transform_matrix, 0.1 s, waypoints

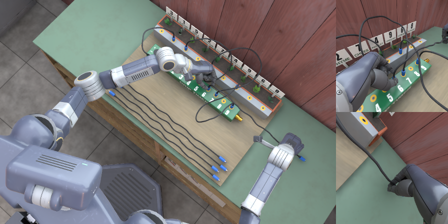R 647 -421 38, 0 -18 -98, 100 1 0, 0, tips 14 44 125, 16 53 126, 7 45 63, -10 43 56, -22 42 51. L 646 -38 90, -11 -52 -85, -94 33 -8, 6, tips 15 -32 124, 16 -61 125, 6 -44 75, -10 -40 66, -22 -39 59. Base. Camera 170 -211 1363, 21 17 -96, 64 -77 1
right matrix: -0.011 1.000 -0.001 0.647 0.983 0.011 -0.181 -0.421 -0.181 -0.003 -0.983 0.038; gripper: 0.000; thumb: 0.014 0.044 0.125; index: 0.016 0.053 0.126; middle: 0.007 0.045 0.063; ring: -0.010 0.043 0.056; little: -0.022 0.042 0.051
left matrix: -0.326 -0.939 -0.109 0.646 -0.787 0.334 -0.519 -0.038 0.524 -0.083 -0.848 0.090; gripper: 0.006; thumb: 0.015 -0.032 0.124; index: 0.016 -0.061 0.125; middle: 0.006 -0.044 0.075; ring: -0.010 -0.040 0.066; little: -0.022 -0.039 0.059
base: 0.000 0.000 0.000

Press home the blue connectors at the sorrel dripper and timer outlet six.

right matrix: -0.010 1.000 0.000 0.647 0.979 0.010 -0.203 -0.425 -0.203 -0.002 -0.979 0.036; gripper: 0.001; thumb: 0.017 0.060 0.120; index: 0.019 0.040 0.121; middle: 0.006 0.045 0.063; ring: -0.011 0.042 0.056; little: -0.021 0.041 0.052
left matrix: -0.327 -0.939 -0.109 0.646 -0.786 0.334 -0.520 -0.038 0.525 -0.084 -0.847 0.089; gripper: 0.005; thumb: 0.015 -0.031 0.124; index: 0.015 -0.061 0.125; middle: 0.006 -0.044 0.074; little: -0.021 -0.040 0.058
